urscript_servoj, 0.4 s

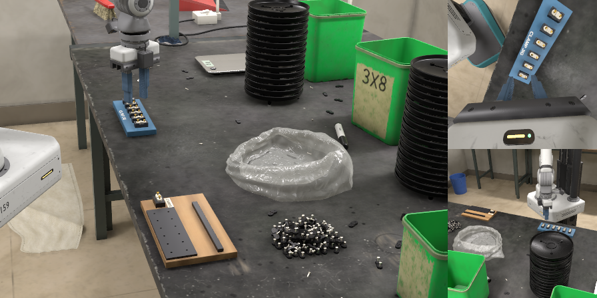R joints -55 11 125 0 45 78, 290 323 851, 0 0 -100, 39 92 0, 37. Torso joints 356. Camera 919 -1003 1385, -27 87 -42, 95 31 3
servoj([-0.9522, 0.1881, 2.1780, 0.0032, 0.7804, 1.3533])
rq_move(170)
set_torso([0.356])

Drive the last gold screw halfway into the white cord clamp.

servoj([-1.0177, 0.1929, 2.0583, 0.0026, 0.8941, 1.4191])
rq_move(70)
